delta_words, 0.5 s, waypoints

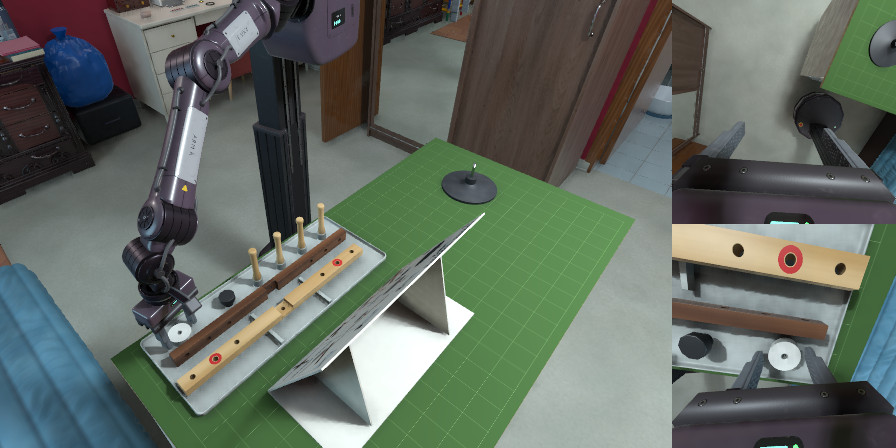R -322 733 498, 0 100 0, -49 0 -87, 58. L 394 400 1460, 0 100 0, -49 0 -87, 110. Base. Camera 761, 0 67 75, 100 0 0

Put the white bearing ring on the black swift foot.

R left 1 down 10 tipaway 0 L right 0 tipaway 0 B500500500
